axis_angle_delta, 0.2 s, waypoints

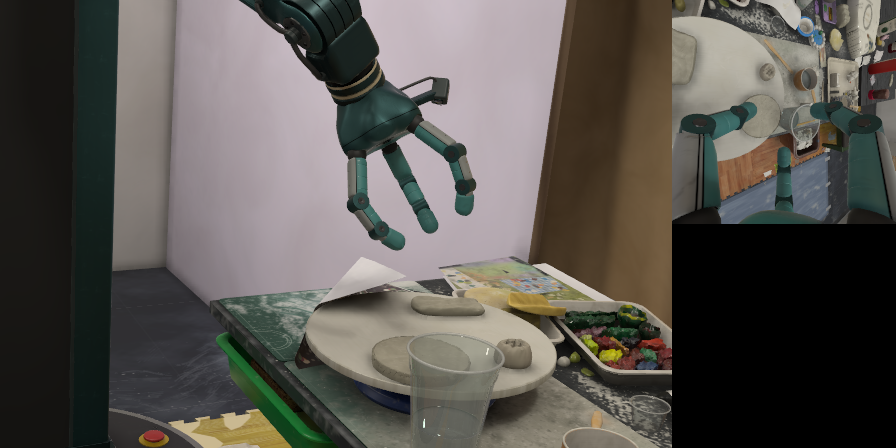R 471 299 220, 51 33 -79, 80 -53 29, 71, tips 0 -45 153, 38 22 152, -38 22 152. Camera 1341 -281 515, -84 46 -28, 45 89 9

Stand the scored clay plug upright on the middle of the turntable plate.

position: 0.4 0.8 0.1; rotation: 0.36 -0.46 0.81 1.1; gripper: 7.3; thumb: 0.0 0.0 0.0; index: 0.1 0.0 0.0; middle: -0.1 0.0 0.0
